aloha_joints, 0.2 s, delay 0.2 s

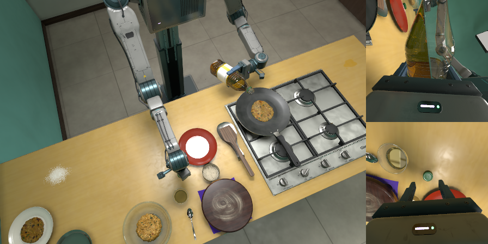R joints 46 0 51 0 -96 -105, 743 -240 78, 0 0 -100, -96 -26 0, 60. L joints -13 25 107 113 -73 -10, 403 176 157, 18 -98 -2, -20 -6 98, 79. Torso joints 942. Camera 974 -273 1167, -39 12 -91, 37 93 -4
[-0.234, 0.442, 1.861, 1.966, -1.268, -0.169, 0.72, 0.802, 0.002, 0.888, 0.003, -1.683, -1.839, 0.55, 0.942]

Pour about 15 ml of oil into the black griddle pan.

[-0.234, 0.438, 1.866, 1.963, -1.267, -0.159, 0.63, 0.800, 0.002, 0.891, 0.004, -1.684, -1.839, 0.55, 0.942]
